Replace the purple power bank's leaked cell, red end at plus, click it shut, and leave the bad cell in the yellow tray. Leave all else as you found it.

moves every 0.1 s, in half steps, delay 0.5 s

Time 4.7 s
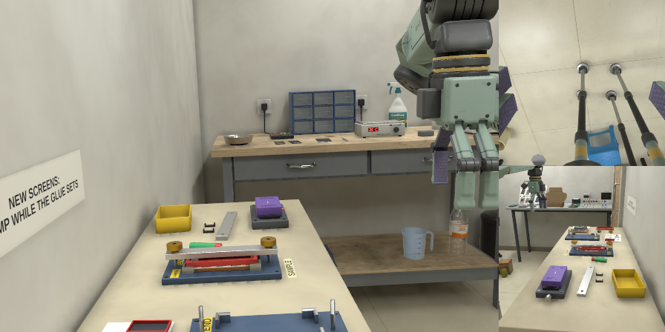C510 R565537388500600500509500600120e587495474

hold
B501498500
B504493500
B508486500
B512479500
B516473499
B518469499
B521465499
B522462500
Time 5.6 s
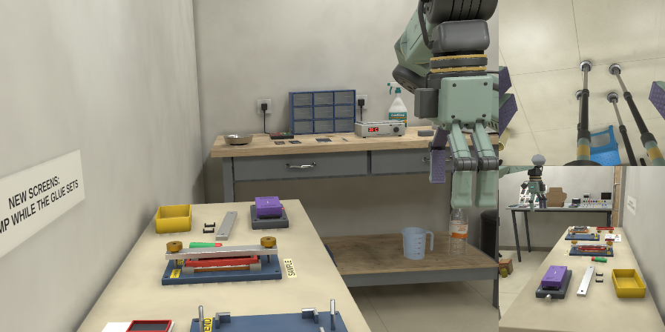C510 R564537391500600500509500600120e585495477

B523460499
B523461499
B522462499
B521464500
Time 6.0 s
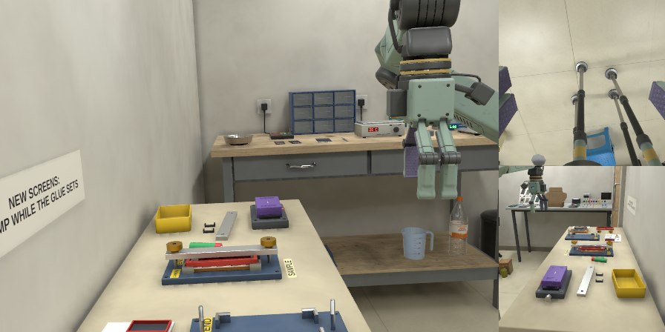C510 R557537405500600500509500600120e579495491

B519468500
B515473500
B512478499
B509484499
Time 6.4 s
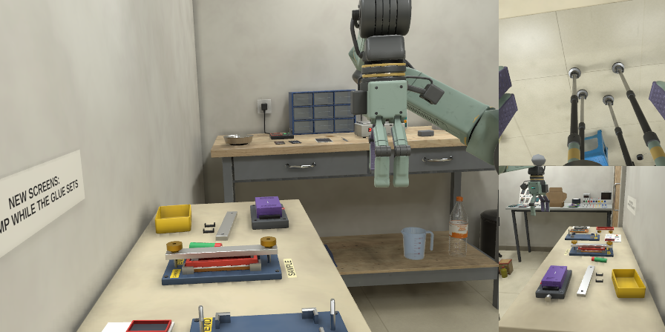C510 R550537422500600500509500600120e573495505

B505492500
hold
hold
hold
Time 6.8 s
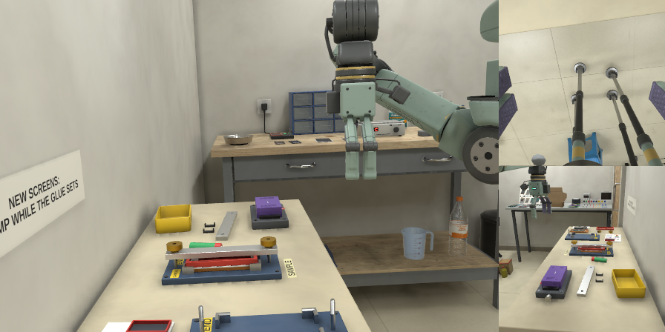C510 R543537436500600500509500600120e566495521

hold
R492502517
R483504538500498500500
R474508561500496500500
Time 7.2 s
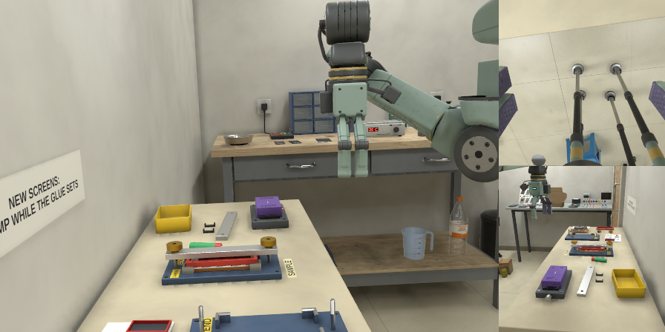C510 R542537439500600500509500600120e564495525

R465510577500496500500
R462512587500494500500
R459512591500494500500e551520541
R459512591503496501500e561498535
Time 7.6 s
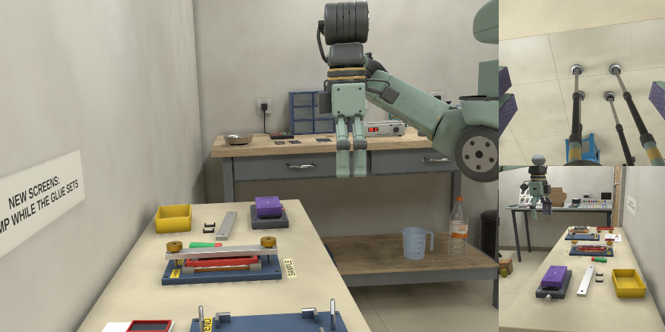C510 R541537442500600500509500600120e564495526

R458512593503496501500e553504529
R458512593500494500500e551498523
R459512591501494502500e542500519
R458510593501494502500e529514517
